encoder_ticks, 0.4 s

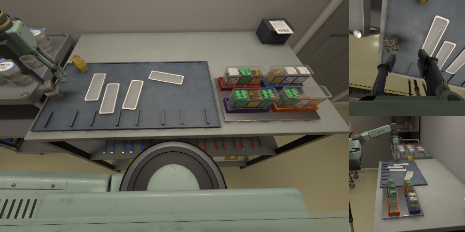R joints -97 107 73 89 72 106 -13, 559 393 118, 0 -1 -100, 28 -96 1, 55. Torso joints 570. Base. Head -1 60. Camera 223 -1 433, 50 -1 -87, -2 -100 0
945,3266,2884,3058,2866,3257,1899,55,570,0,0,2048,2036,2730

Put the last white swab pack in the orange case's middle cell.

971,3262,2912,2956,2906,3257,1982,55,570,0,0,2048,2035,2730
